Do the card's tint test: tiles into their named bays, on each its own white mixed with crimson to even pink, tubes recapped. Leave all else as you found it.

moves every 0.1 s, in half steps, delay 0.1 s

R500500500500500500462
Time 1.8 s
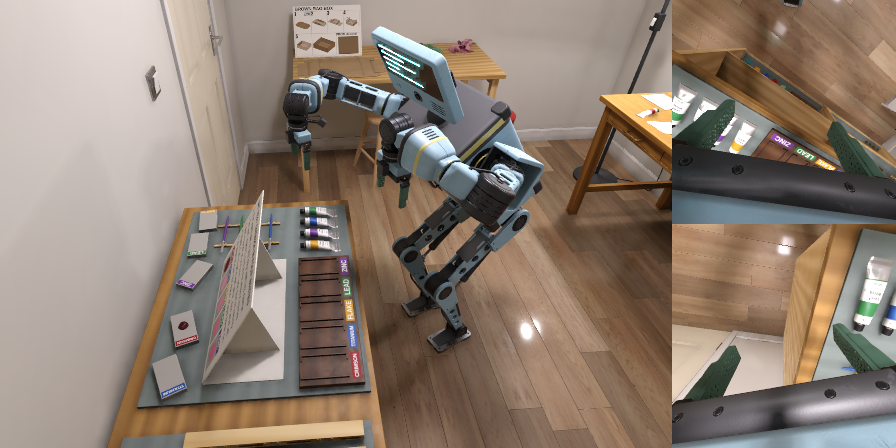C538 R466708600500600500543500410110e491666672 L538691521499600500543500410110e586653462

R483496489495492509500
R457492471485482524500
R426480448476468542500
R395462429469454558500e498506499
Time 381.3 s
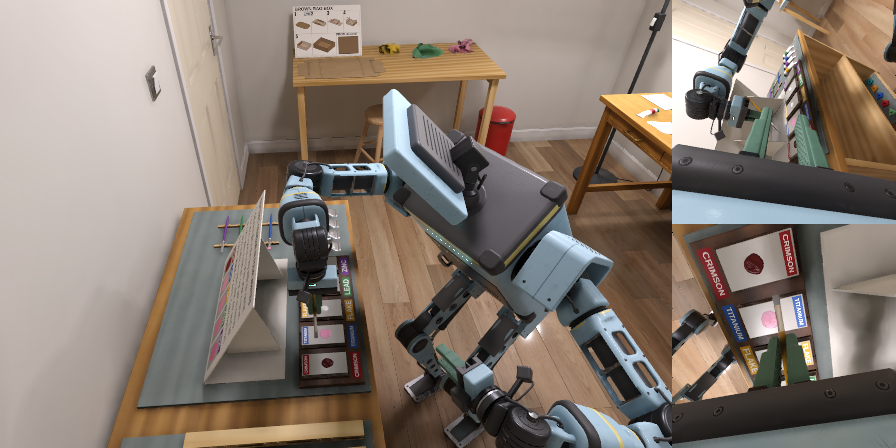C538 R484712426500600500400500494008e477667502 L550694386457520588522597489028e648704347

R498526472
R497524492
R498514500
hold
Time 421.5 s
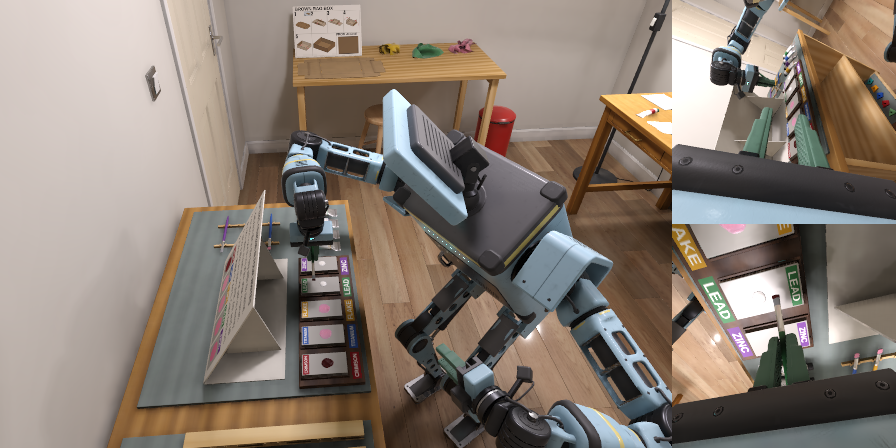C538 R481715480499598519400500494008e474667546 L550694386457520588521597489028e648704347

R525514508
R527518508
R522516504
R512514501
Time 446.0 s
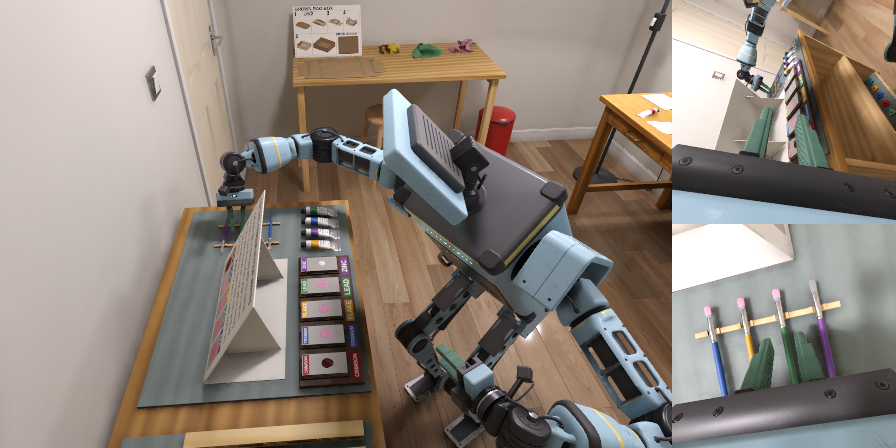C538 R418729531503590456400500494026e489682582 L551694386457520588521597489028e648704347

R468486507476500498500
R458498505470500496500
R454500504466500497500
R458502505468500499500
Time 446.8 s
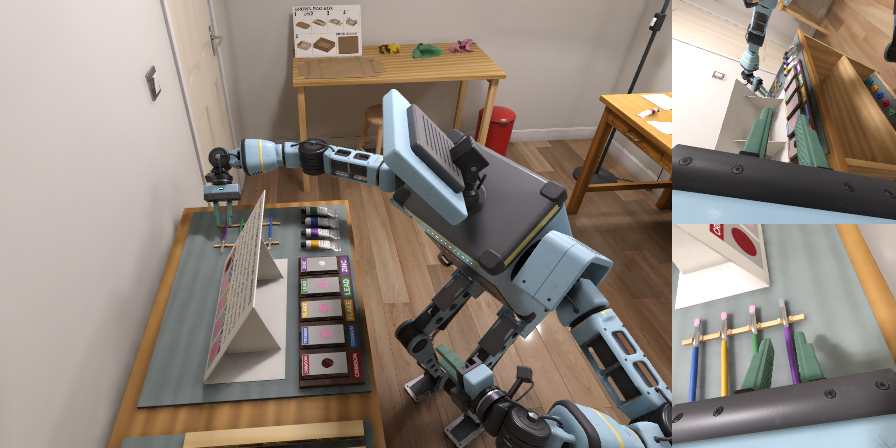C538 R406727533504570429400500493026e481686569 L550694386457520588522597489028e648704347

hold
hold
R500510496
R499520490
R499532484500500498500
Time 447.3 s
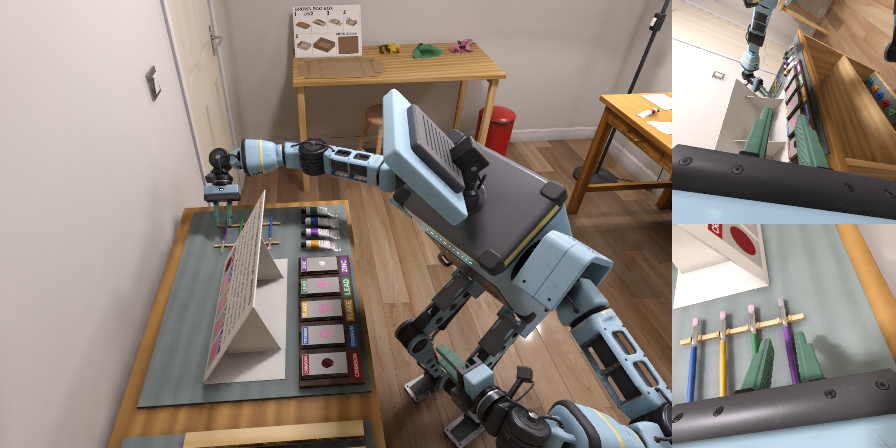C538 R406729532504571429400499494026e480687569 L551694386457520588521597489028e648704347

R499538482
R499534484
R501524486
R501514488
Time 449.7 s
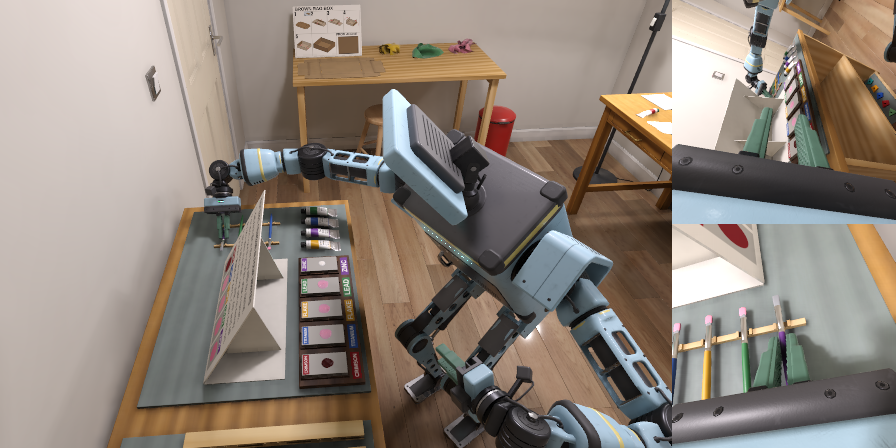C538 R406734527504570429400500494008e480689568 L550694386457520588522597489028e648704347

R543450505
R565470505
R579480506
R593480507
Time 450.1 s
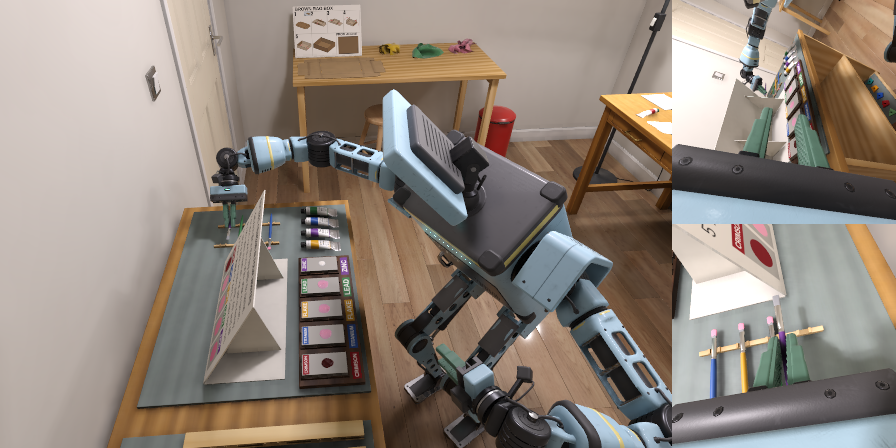C538 R414724528504571429400500494008e488684581 L550694386457520588521597489028e648704347

R605478508500498500500
R615478509
R619480509500500500500
R614484501506500500500
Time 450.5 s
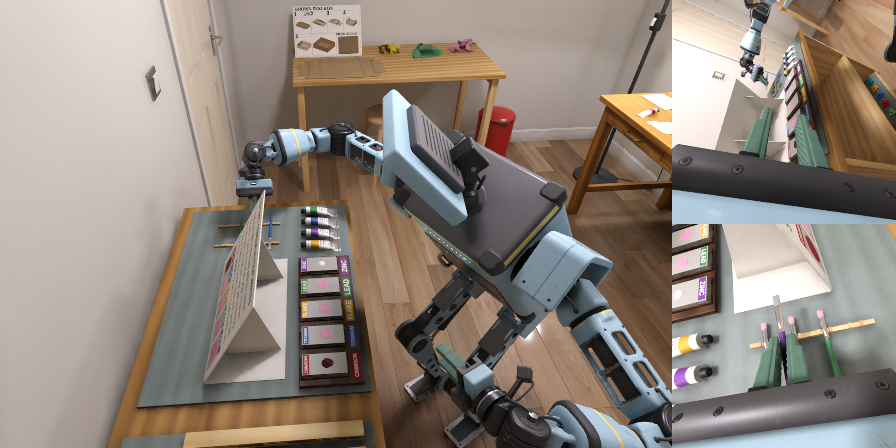C538 R436720530504571429400500494008e506684598 L550694386457520588521597489028e648704347

R602488492514498501500
R582496473528498500500
R563502457542500501500
R552506448548500502500
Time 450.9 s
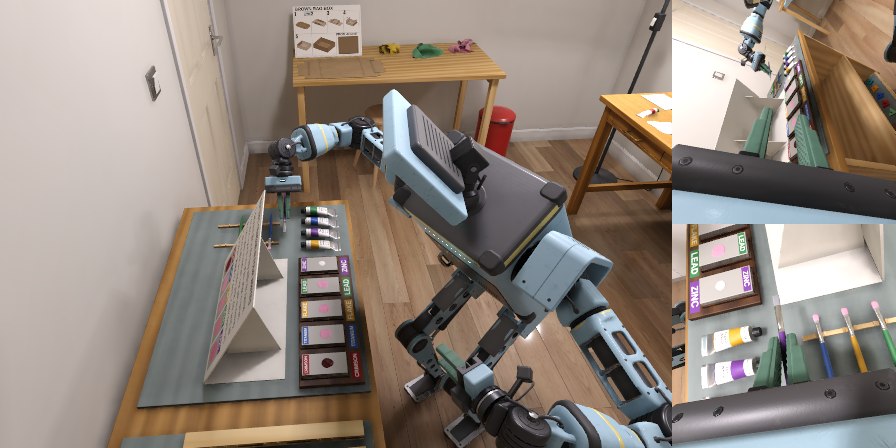C538 R460718526504581441400500494008e517682605 L551694386457520588521597489028e648704347

R546506448550500504500
R546506448550500504500
R546504448550500502500
R544500442544500502500
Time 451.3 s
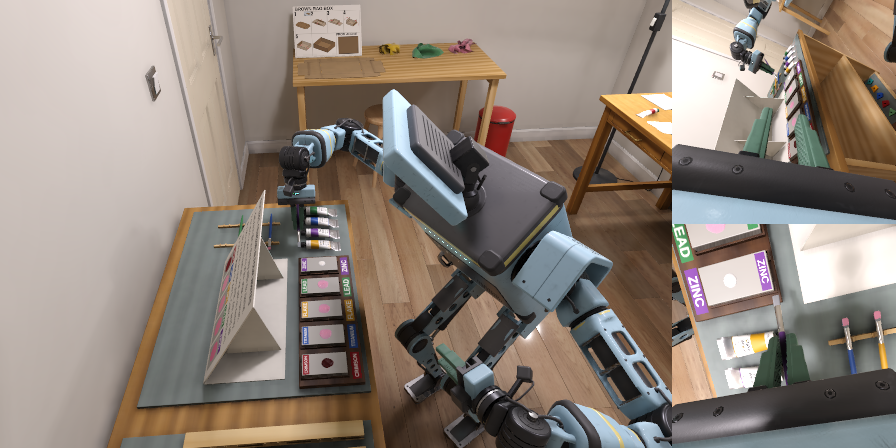C538 R469719516502596471400500494008e506682598 L551694386457520588521597488028e648704347

R537498431536500503500e404488399
R529494411524500502500
R518490392
R513490383502500498500
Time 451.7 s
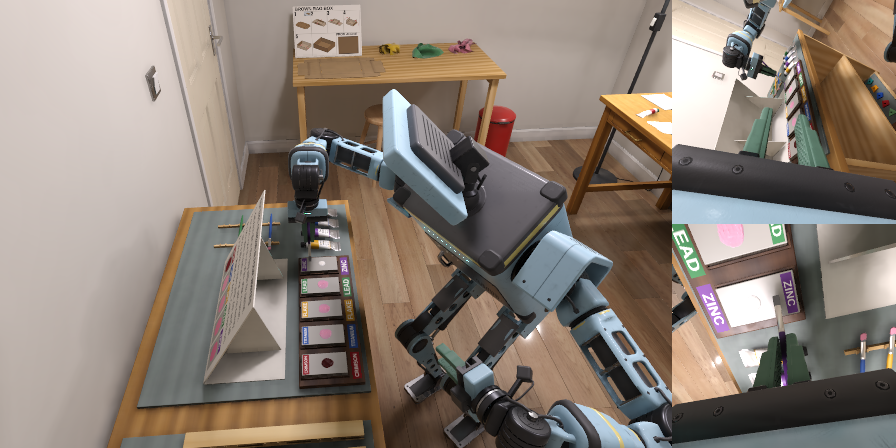C538 R478718500499600499400499493008e485680576 L550694386457520588521597488028e648704347

R510490379e450484378
R510488377
R510488375
R510488377
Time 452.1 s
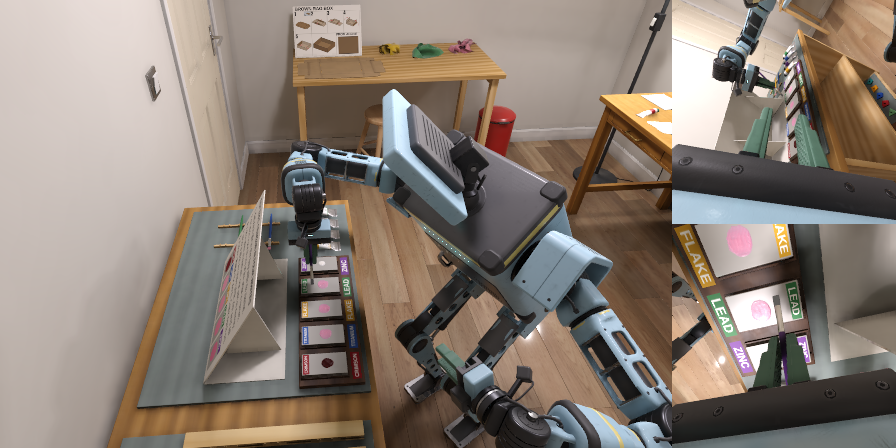C538 R480716474500600500400500493008e473677549 L550694386457520588522597488028e648704347

R510488377
R510488379
R510490377
R510490377e525480382
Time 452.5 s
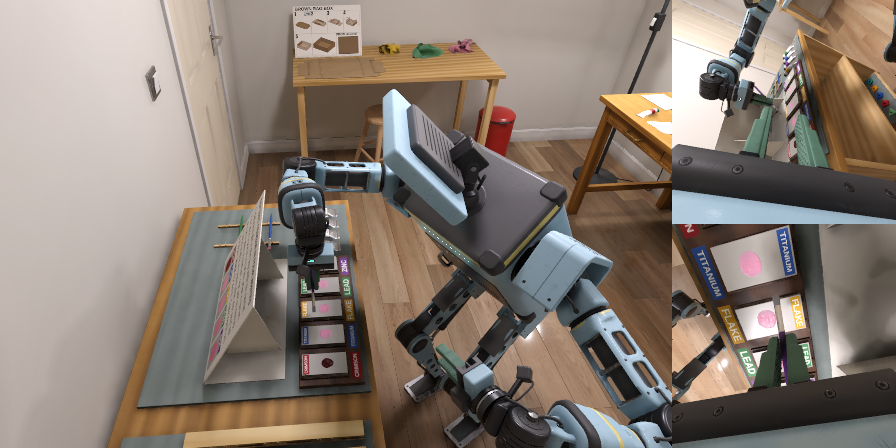C538 R483713444500600501400500493008e473674515 L550694386457520588522597488028e648704347

R511490381
R508502405498500500500
R505518435
R499526466
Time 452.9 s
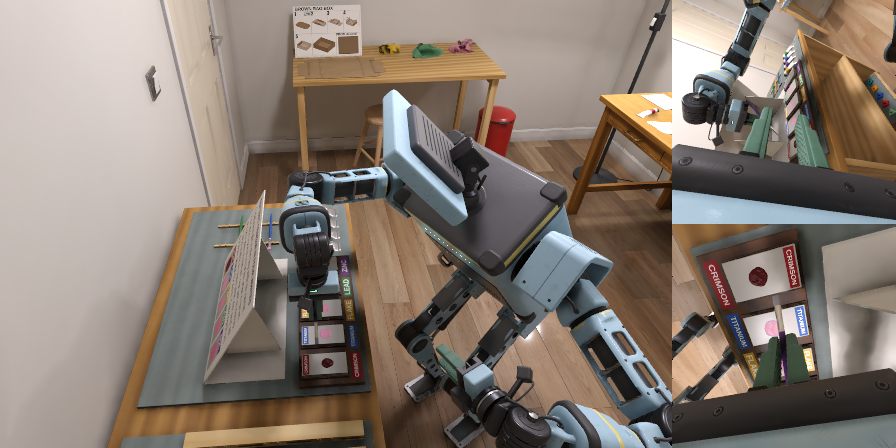C538 R485712423500600501400500494008e478672498 L551694386457520588521597489028e648704347

R499526488
R498516500
hold
hold
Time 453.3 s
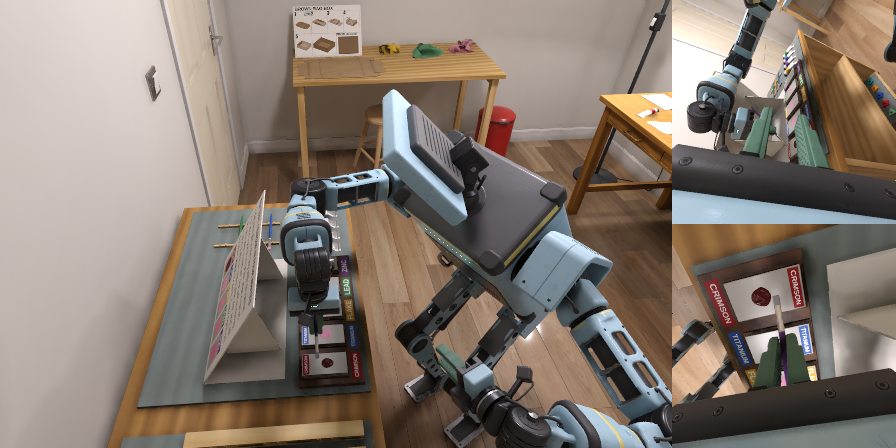C538 R485717418500600500400500494008e479674494 L550694386457520588521597489028e648704347

R500500500
hold
R508502499
R518506501
R524508500
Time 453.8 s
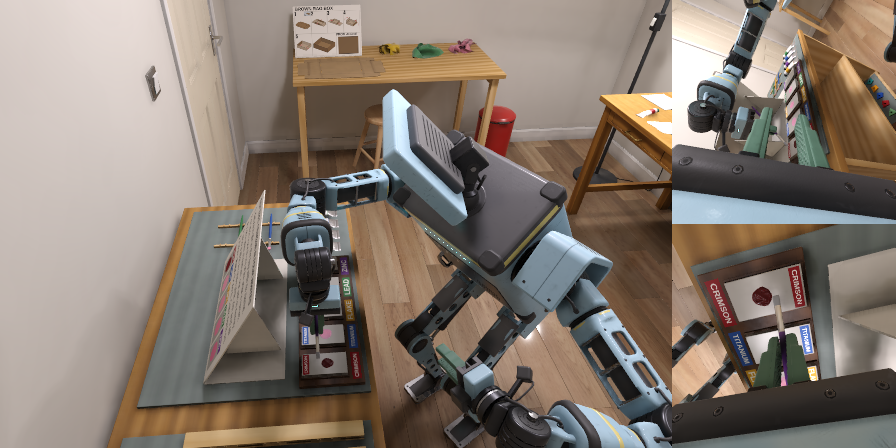C538 R487717418500600500400500494008e479675495 L550694386457520588521597489028e648704347

R526508498
R526506498
R524506498
R514510499
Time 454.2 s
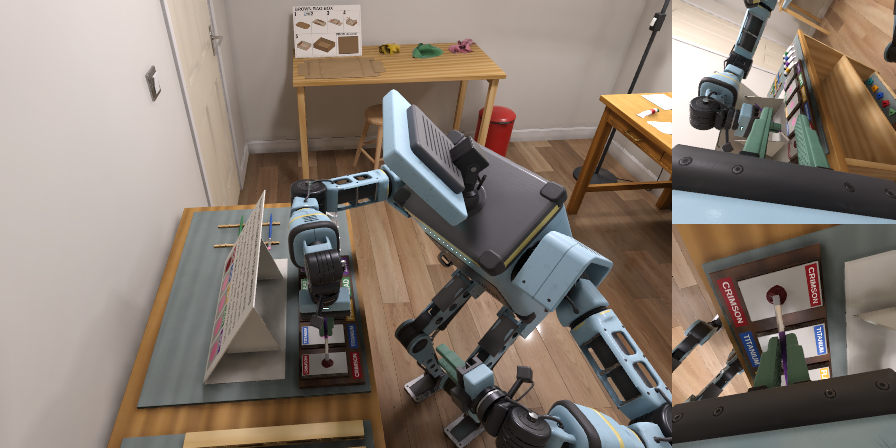C538 R491719418500600500400500494008e479675494 L550694386457520588521597489028e648704347

R504512500
R500510500
R500508500
hold
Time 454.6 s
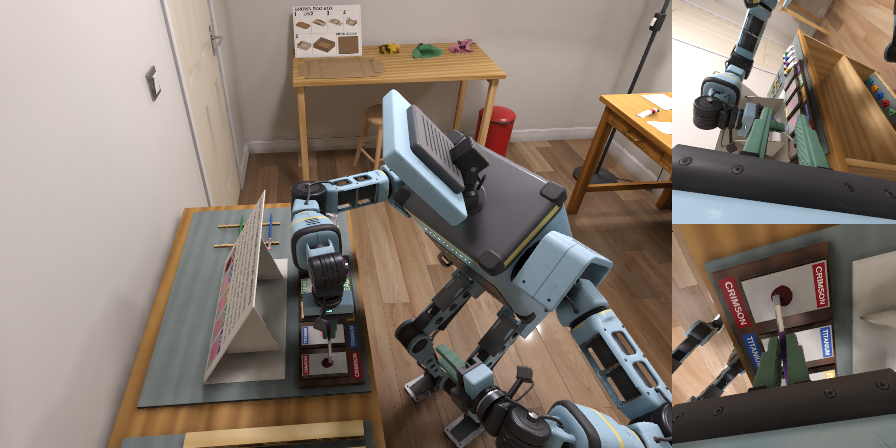C538 R493721418500600500400500494008e480677494 L550694386457520588521597489028e648704347

hold
hold
R500502500
hold
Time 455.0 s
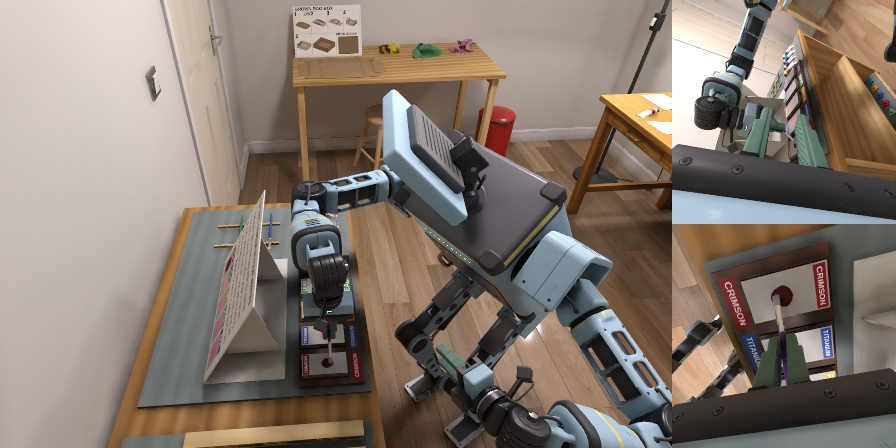C538 R493721418500600500400500494008e479677494 L550694386457520588521597489028e648704347

hold
hold
R500502500
R500504500
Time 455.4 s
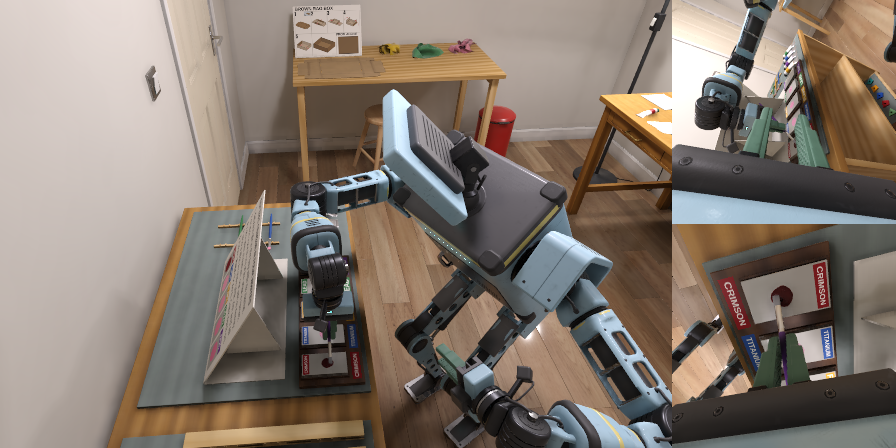C538 R493722418500600500400500494008e479677494 L550694386457520588521597489028e648704347

hold
hold
R498490498
R492482497
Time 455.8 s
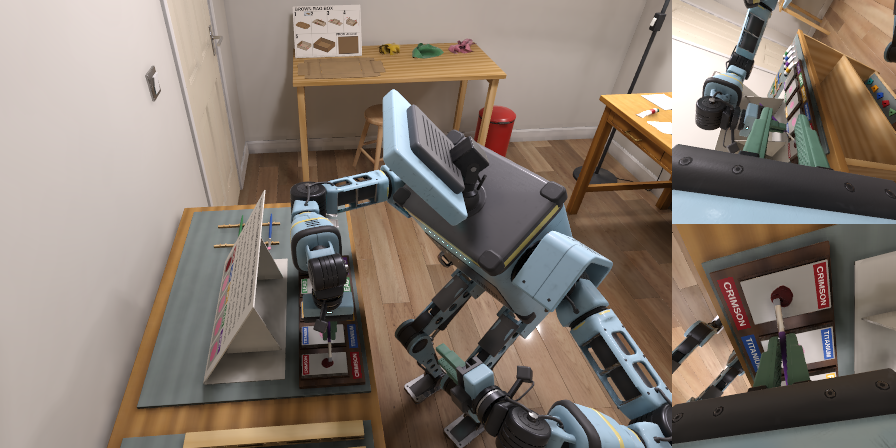C538 R492722418500600500400500494008e479677494 L550694386457520588521597489028e648704347

R477484486
R462494477
R466506481
R481514489
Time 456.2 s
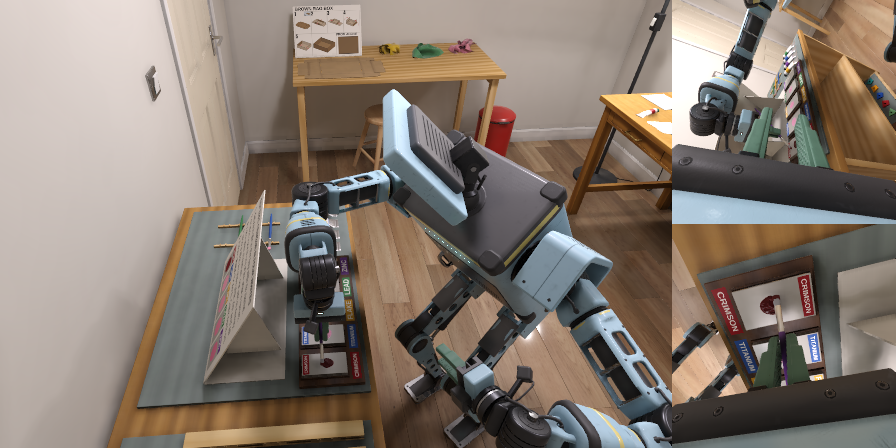C538 R487719415500600500400500494008e481676491 L550694386457520588521597489028e648704347

R492514495
R498510498
R500506504
R500502506
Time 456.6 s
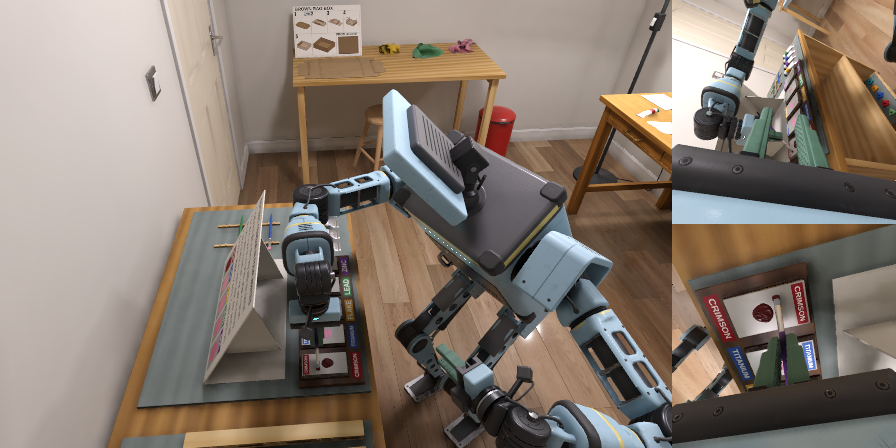C538 R485722414500600500400500493008e481677490 L550694386457520588521597489028e648704347

R499502508
R499500510
R499492508
R500484506
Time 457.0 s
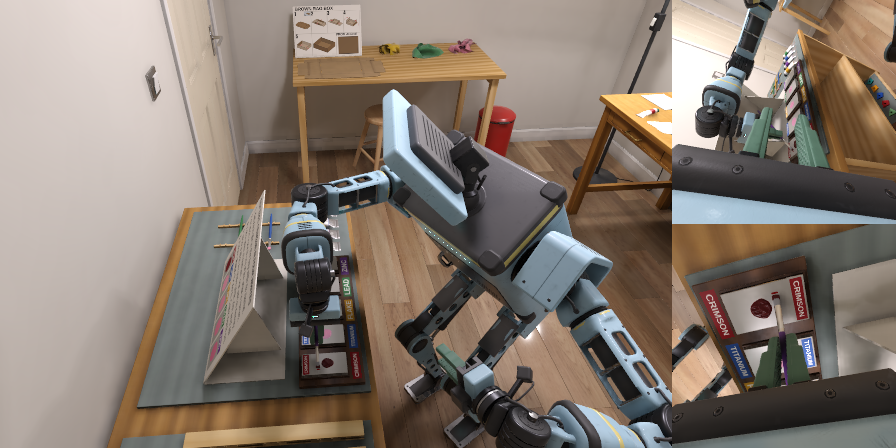C538 R485722416500600500400500494008e480677492 L550694386457520588521597489028e648704347

hold
R500496500
hold
hold
R500488500
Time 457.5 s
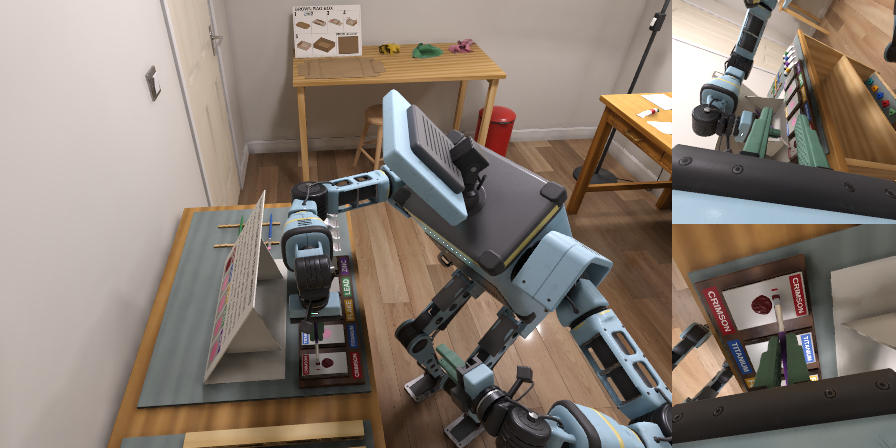C538 R485720416500600500400500494008e480676493 L550694386457520588521597489028e648704347

R500478504
R498474526502500500500
R496476554504500500500
R493482587506500500500
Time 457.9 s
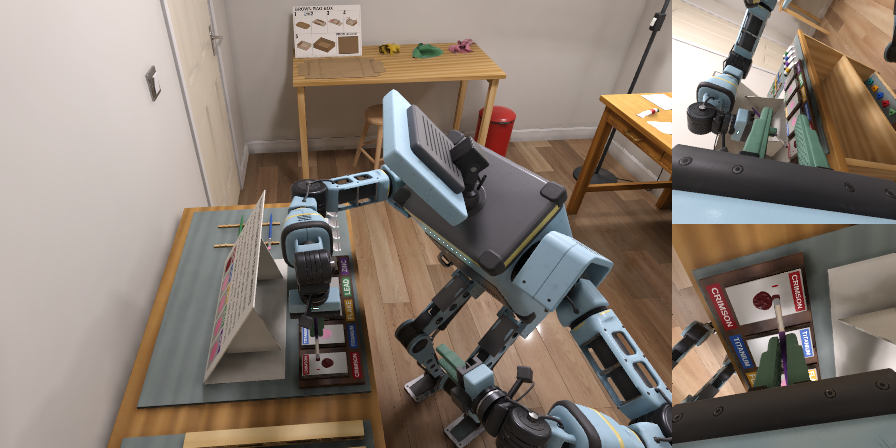C538 R485716418500600501400500493008e479674494 L551694386457520588521597489028e648704347

R491492609506500502500e470480597
R491496619508500501500e475474608
R492496623510500499500e482480604
R492496623510500499500
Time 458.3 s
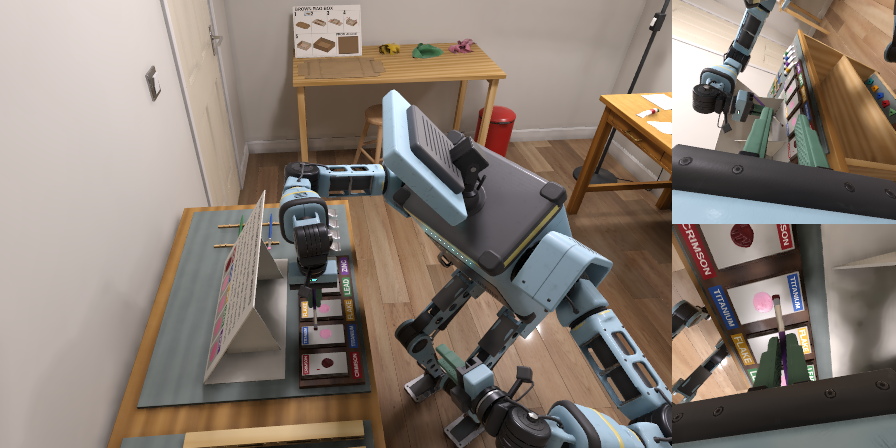C538 R483714440499600505400499493008e474671513 L550694386457520588521597489028e648704347

R492498621508500499500e496490607 Le502500500
R492496621508500499500e505484610
R492496623510500501500e512488605
R492496623510500501500
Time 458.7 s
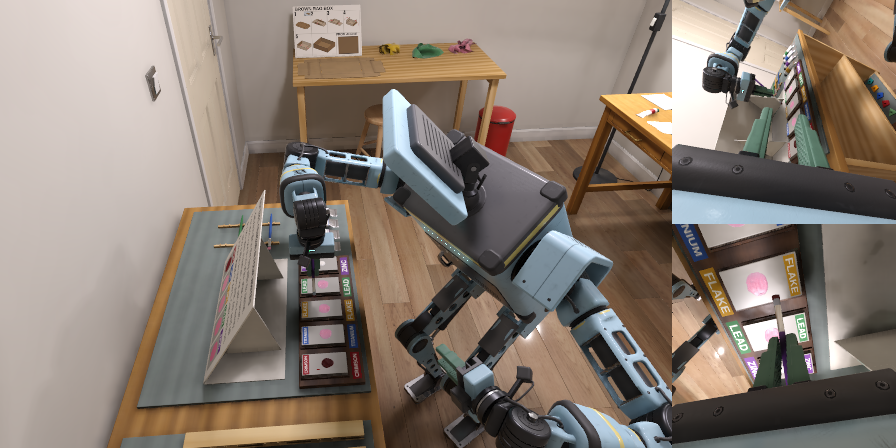C538 R482713466499599510400500493008e473668537 L550694386457520588521597489028e648703347

R491498619510500499500
R491498613508500499500
R494504601508500499500
R495510567
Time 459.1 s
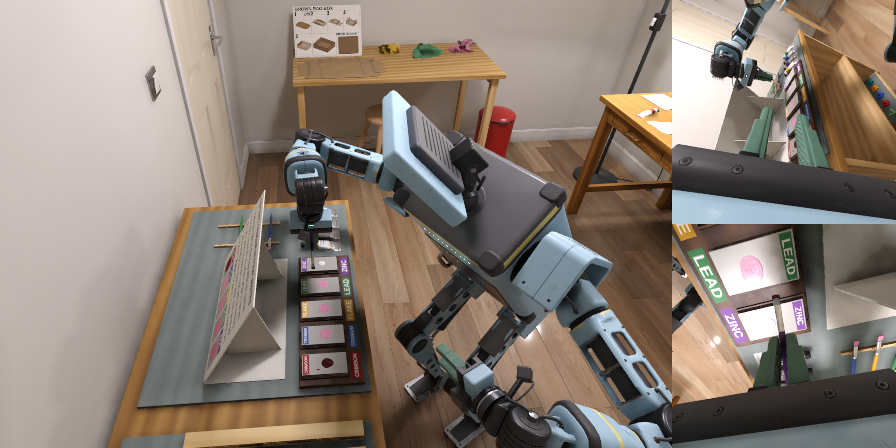C538 R480712492499599516400500493008e477670559 L550694386457520588521597489028e648704347

R496516530
R499512508502500500500
hold
hold
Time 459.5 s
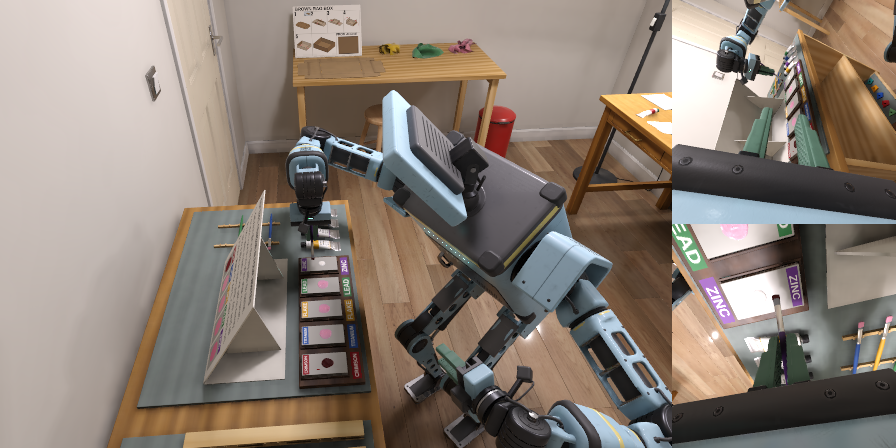C538 R479715501499598518400500493008e480673568 L550694386457520588521597489028e648704347

R512506503e502496502
R525514506e505496508
R527516506
R522516504
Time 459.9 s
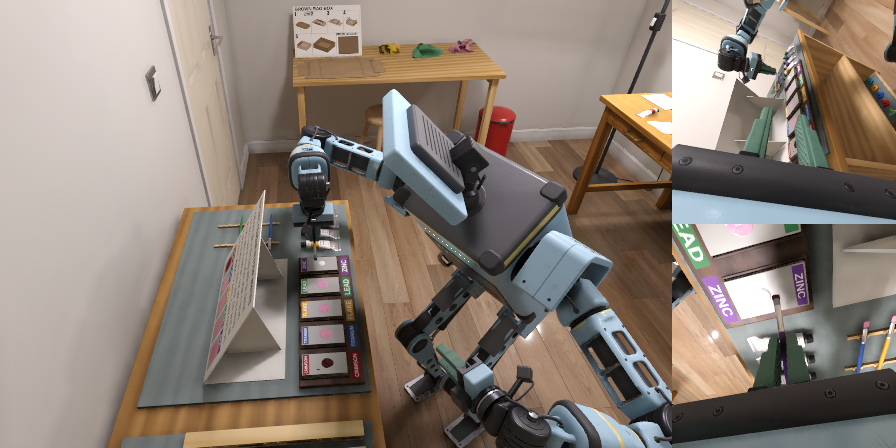C538 R483717502499598519400500493008e481673569 L550694386457520588521597488028e648703347

R512514501
R502514500
R498510500
hold
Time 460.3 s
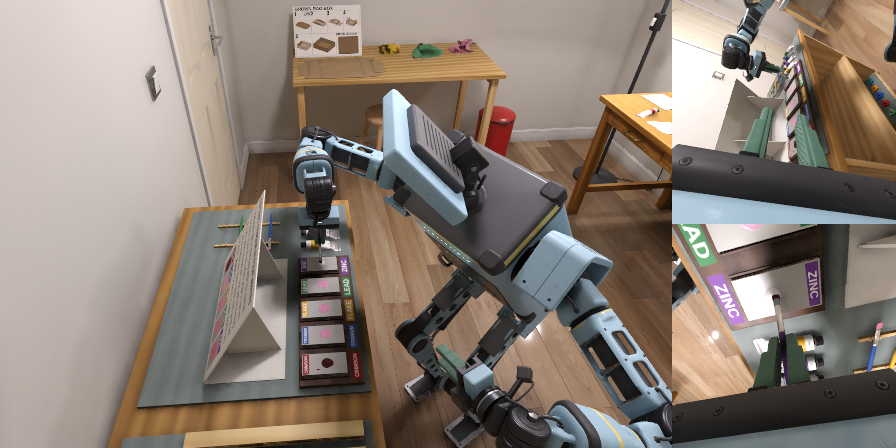C538 R485720502499598519400500493008e481674569 L550694386457520588521597489028e648703347

R502502506
R505502510
R506502506
R508500495
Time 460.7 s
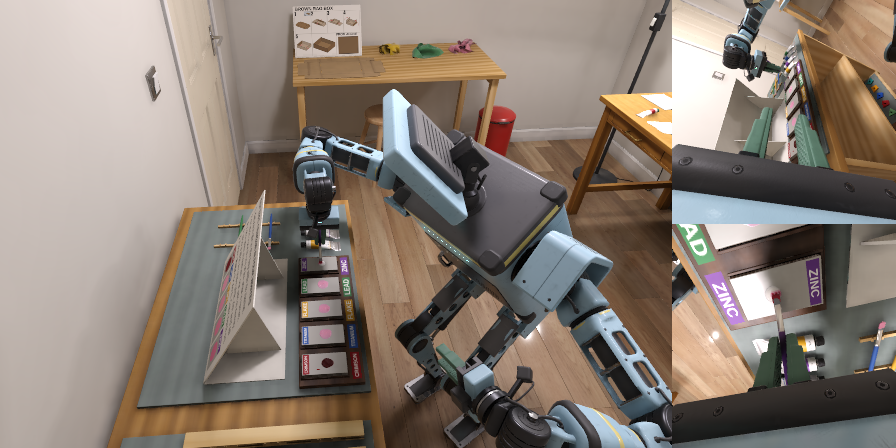C538 R485720503499598519400500493008e482674570 L550694386457520588521597489028e648703347

R505500488
R499500484
R493502493
R490502503
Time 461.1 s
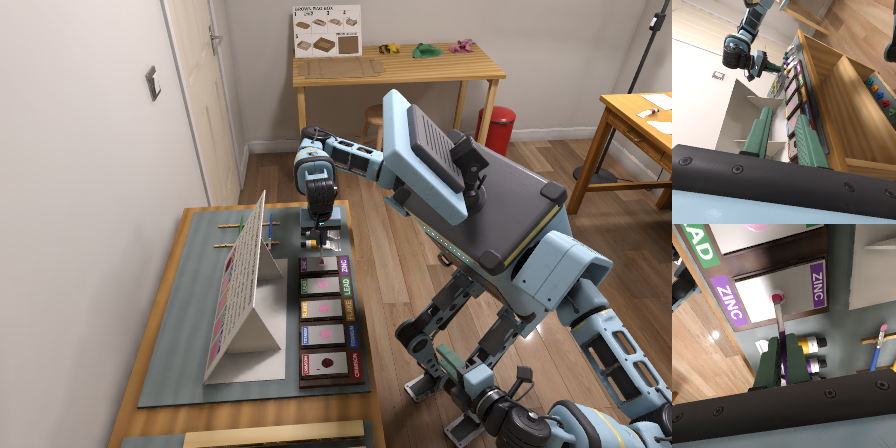C538 R486720501499598519400500493008e481674568 L550694386457520588521597489028e648703347

R493502513
R497500516
R505500514
R510500505
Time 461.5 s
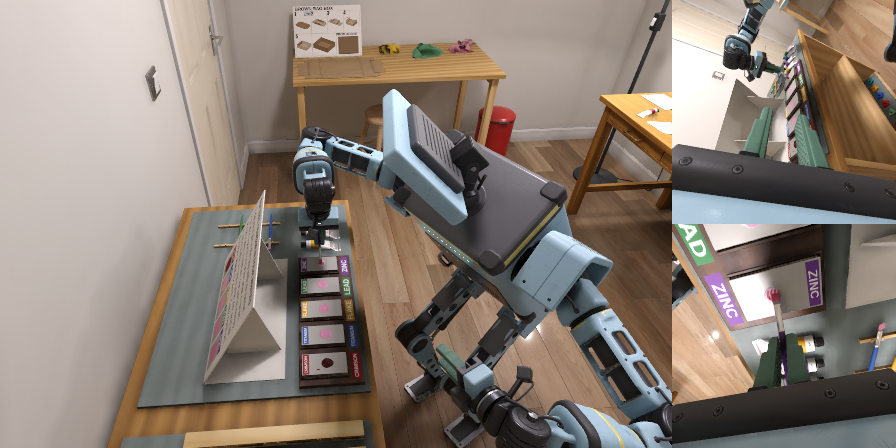C538 R485721503499598519400500493008e482675570 L550694386457520588521597489028e648703347

R509500491
R505500484
R497502484
R489502493
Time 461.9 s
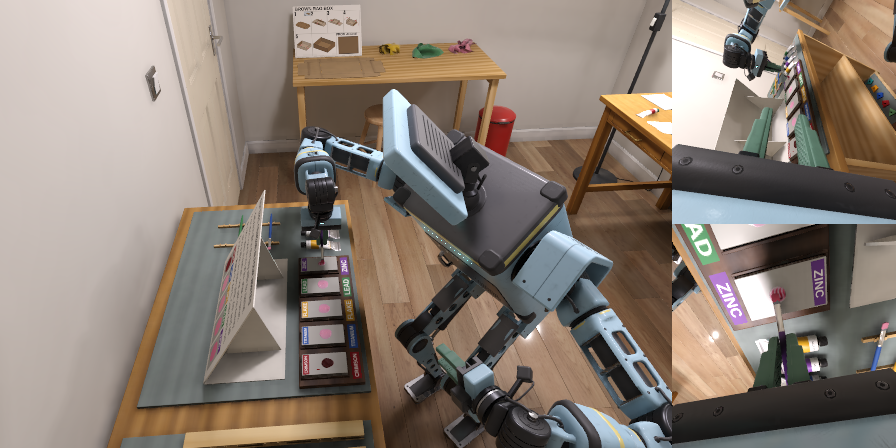C538 R486720502499598519400500493008e481674569 L550694386457520588521597489028e648703347

R488502505
R493500515
R501500518
R507500515
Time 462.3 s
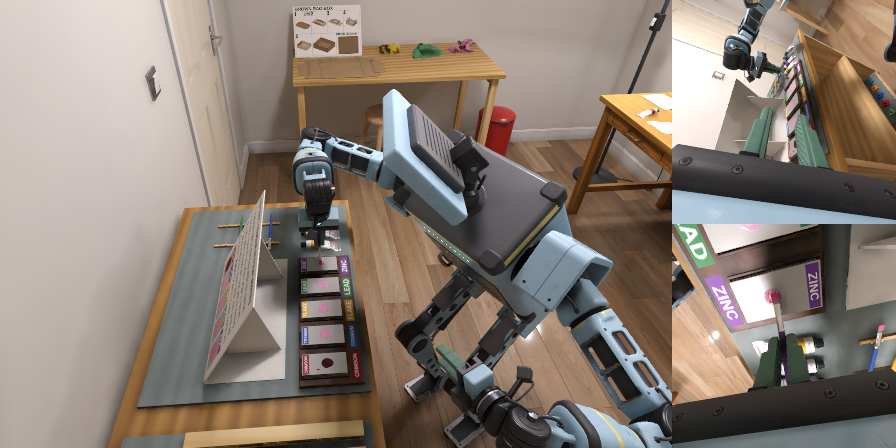C538 R485721503499598519400500493008e481675569 L550694386457520588521597489028e648703347

R510500501
R509500489
R503502482
R495500482
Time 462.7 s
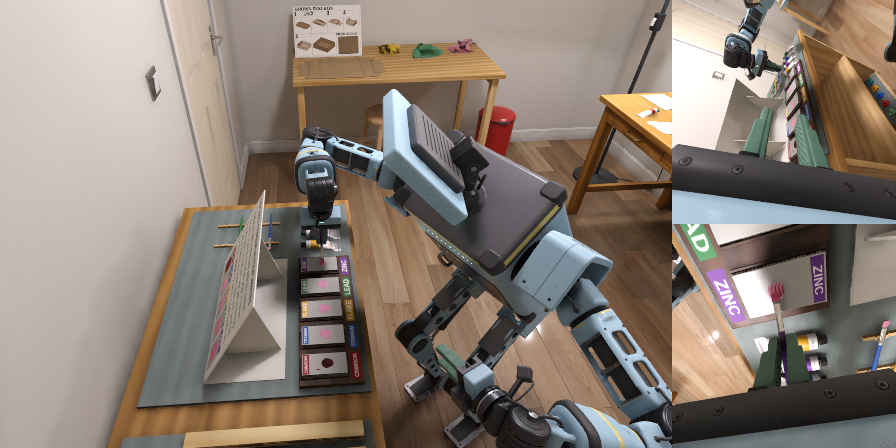C538 R486721503499598519400500493008e481675570 L550694386457520588521597489028e648703347

R490500495
R489502507
R493502519
R502500522
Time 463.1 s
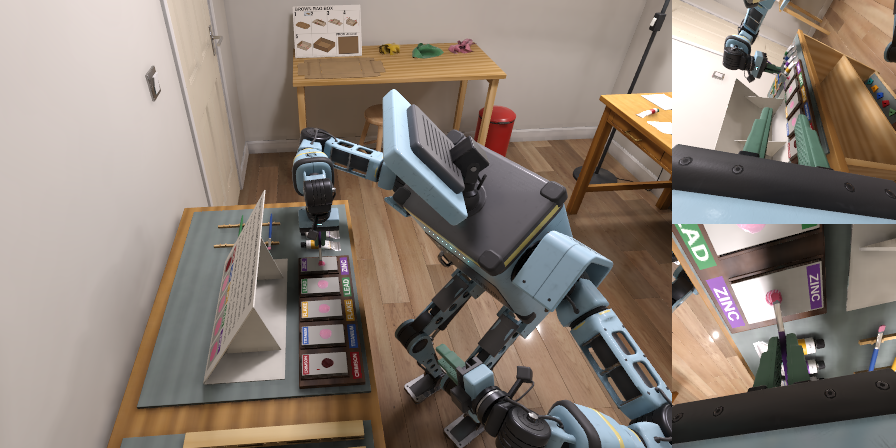C538 R485721502499598519400500493008e481675569 L550694386457520588521597489028e648703347

R509500511
R512500499
R509500485e495488486
R502500478
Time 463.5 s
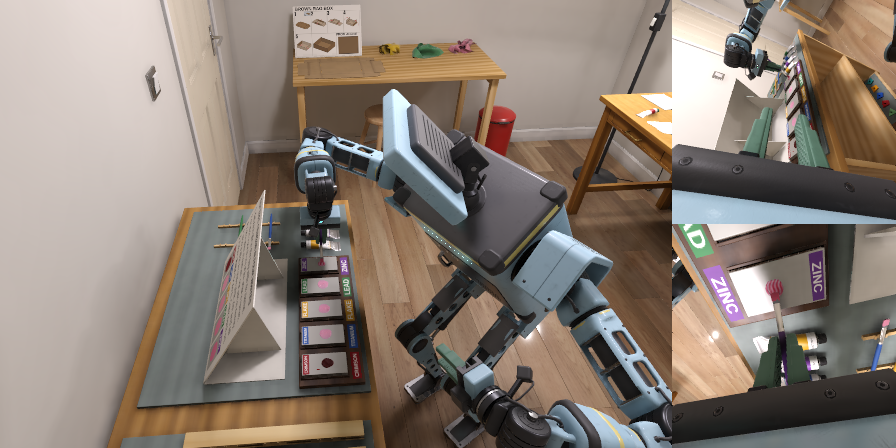C538 R486721505499598519400500493008e482675571 L550694386457520588521597489028e648703347

R493500485
R488502497
R489500511
R494500521
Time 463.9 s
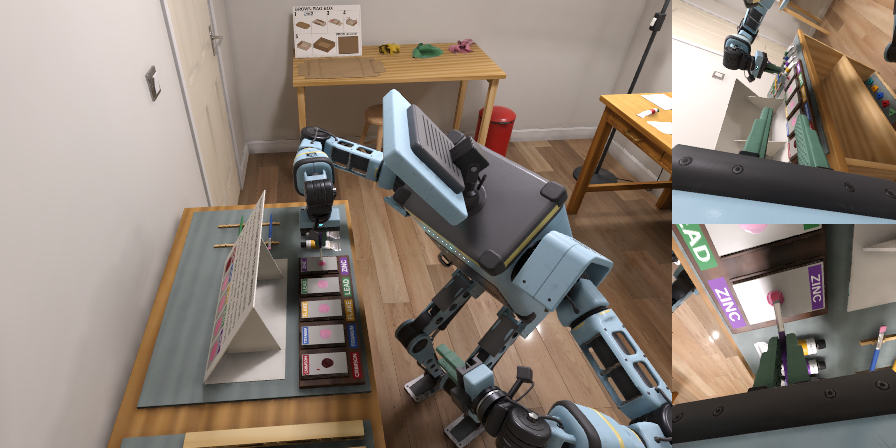C538 R485721502499598519400500493008e481674568 L550694386457520588521597489028e648703347

R504500520
R511500513
R514500497
R511500483
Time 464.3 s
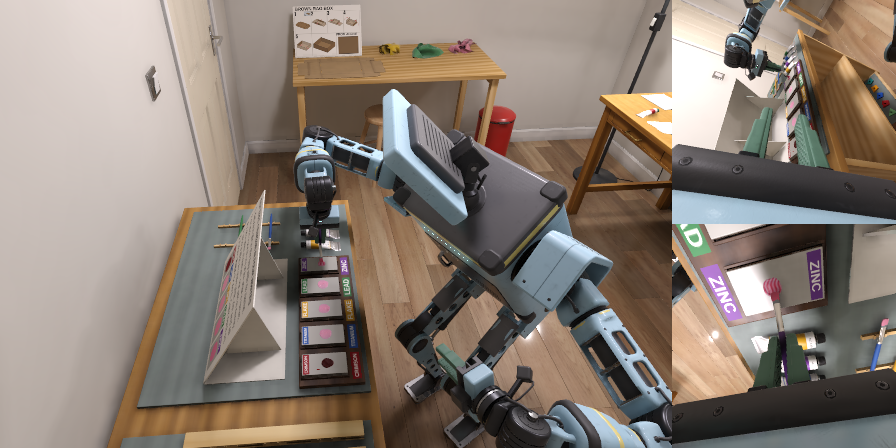C538 R485721505499598519400500493008e483675572 L550694386457520588521597489028e648703347

R507502483
hold
hold
hold
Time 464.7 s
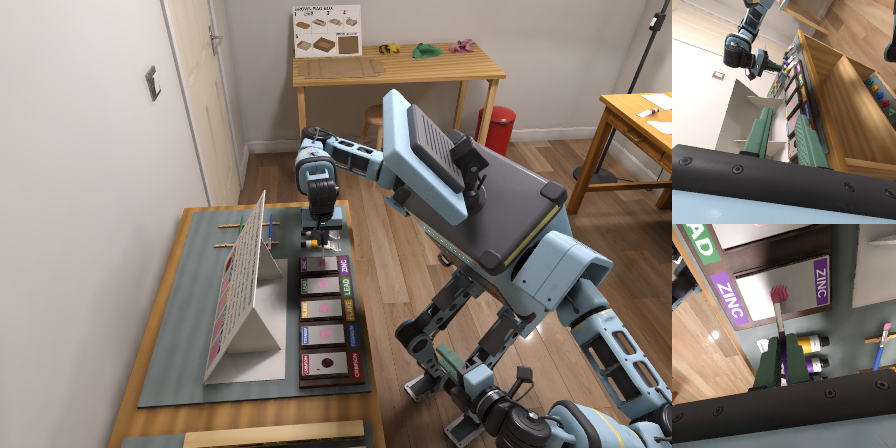C538 R487721503499598519400500493008e481674569 L550694386457520588521597489028e648703347

R493500493
R487500487
R484502497
R487502515
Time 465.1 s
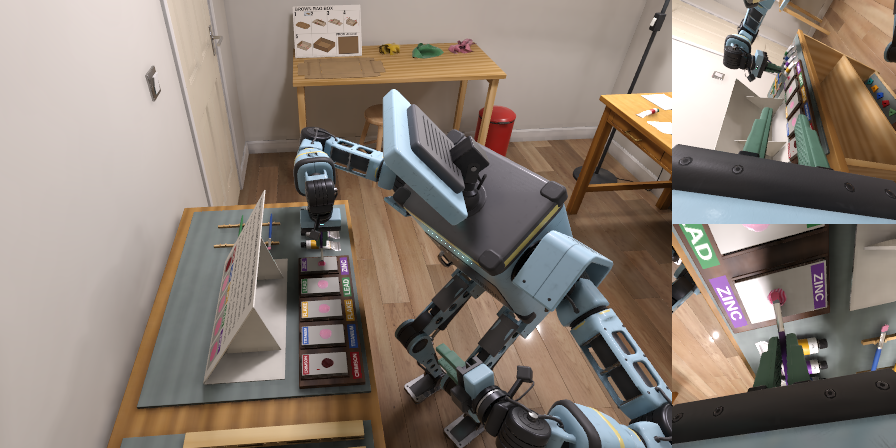C538 R486721501499598519400500493008e481674568 L550694386457520588521597489028e648703347

R496500524
R506500524
R515500509
R515500493
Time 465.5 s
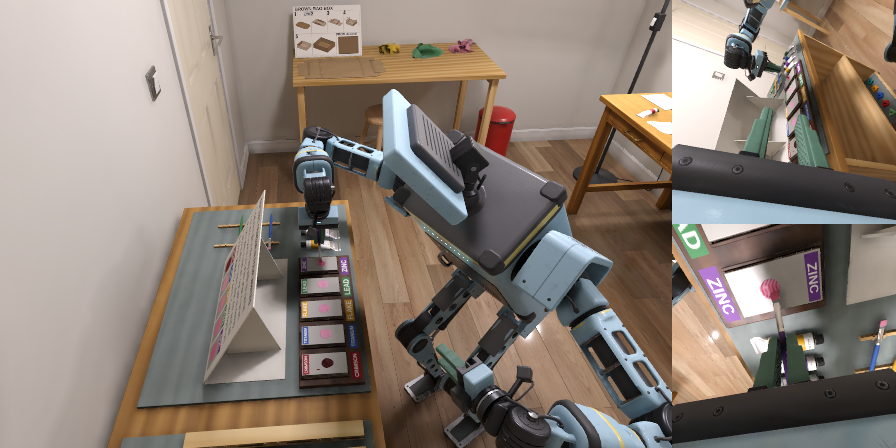C538 R485721506499598519400500493008e483675572 L550694386457520588521597489028e648703347

R506500477
R498500474
R489502485
R484500503
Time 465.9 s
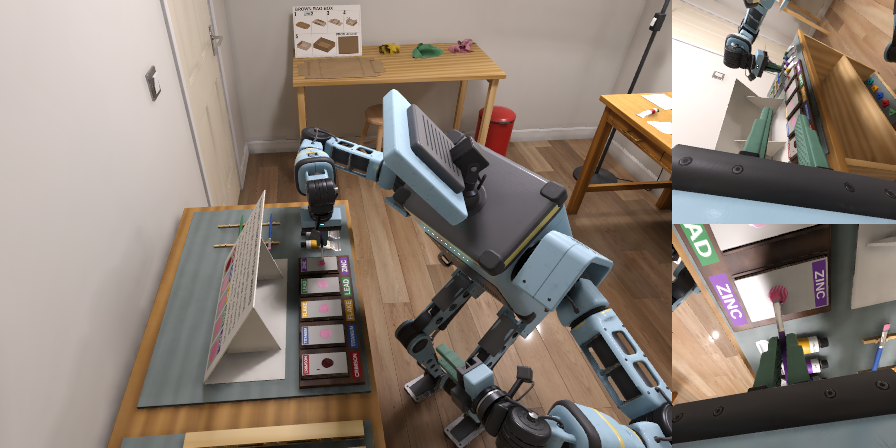C538 R486721502499598519400500493008e481675568 L550694386457520588521597489028e648703347

R487500519
R496500528
R510502521
R517500507
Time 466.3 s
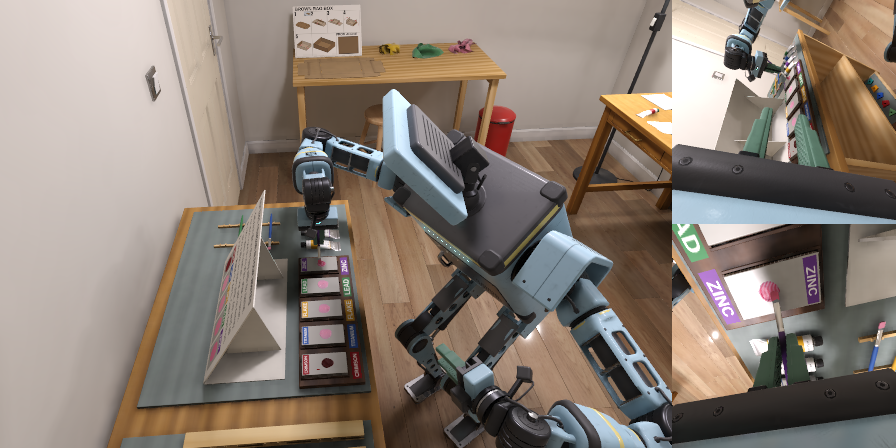C538 R484721506499598519400500493008e483676572 L550694386457520588521597489028e648703347

R515500487e495490484
R508500473
R494500474
R485500487
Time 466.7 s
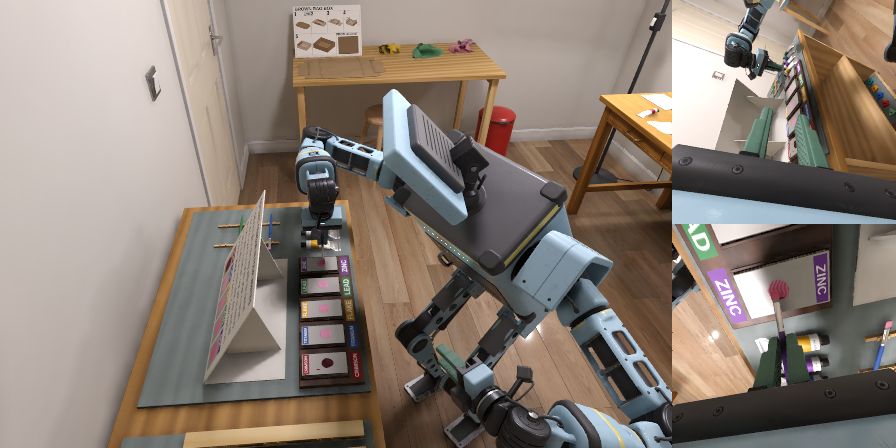C538 R487721503499598519400500493008e481674570 L551694386457520588521597489028e648703347

R483500507
R488502525
R500502528
R514500521
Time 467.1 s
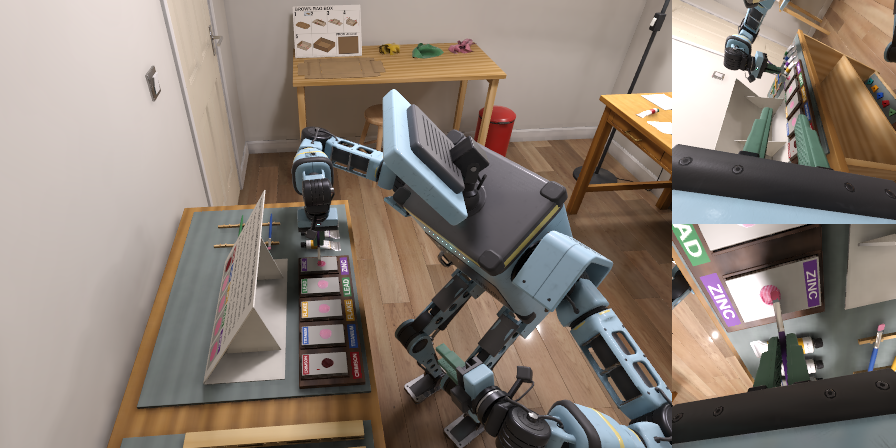C538 R484722504499598519400500493008e482675571 L550694386457520588521597489028e648703347

R518500503
R515500483
R504500472
R492500473
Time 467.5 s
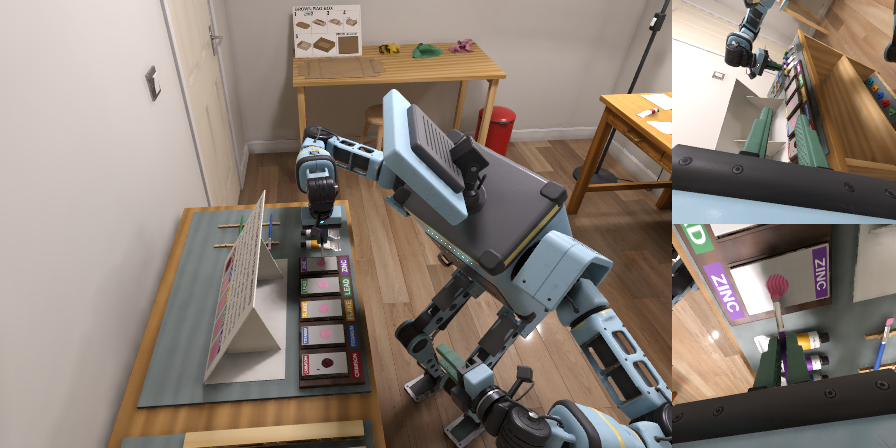C538 R487722505499598519400500493008e482675571 L551694386457520588521597489028e648703347

R483500491
R481500512
R490500527
R503500532
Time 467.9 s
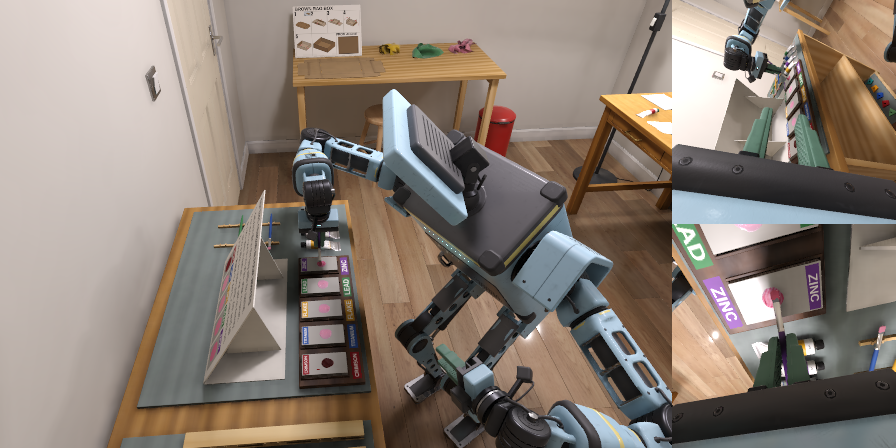C538 R484722503499598519400500493008e482676571 L550694386457520588521597489028e648703347

R516500519
R520500498
R514502477e488488477
R503502468 Le498504500
